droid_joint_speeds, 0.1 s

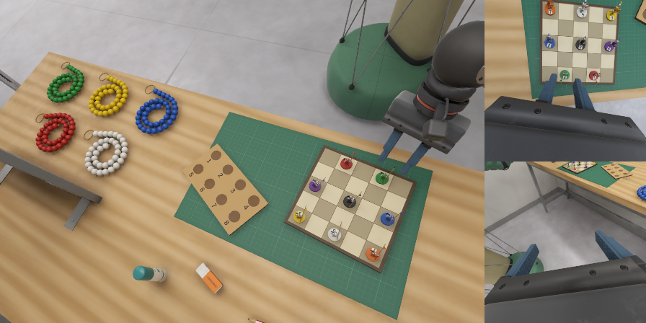R joints 42 27 -24 118 -83 89 -37, 654 -39 144, -12 85 -52, 98 20 9, 110. L joints -19 70 36 117 -119 93 41, 588 712 70, 38 21 -90, 48 -88 0, 33. Torso joints 521. Camera 847 858 607, 2 -45 -89, -92 34 -19

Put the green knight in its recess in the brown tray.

[0.00, 0.00, 0.00, 0.00, 0.00, 0.00, 0.00, 0.00, 0.00, 0.00, 0.00, 0.00, 0.00, 0.00, 0.00, 0.70, 0.000]
